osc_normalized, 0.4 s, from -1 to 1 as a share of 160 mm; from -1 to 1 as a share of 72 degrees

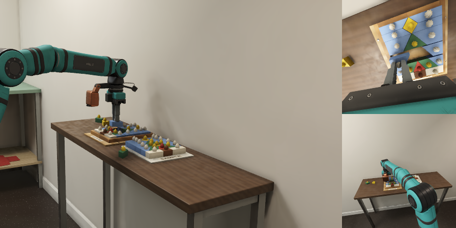R 710 470 75, 0 0 -100, 16 -99 0, 14. Camera 312 -1240 437, 35 92 -19, 93 -36 3

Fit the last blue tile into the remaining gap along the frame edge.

[-0.001, 0.006, -0.126, -0.003, 0.003, -0.002, 0.88]
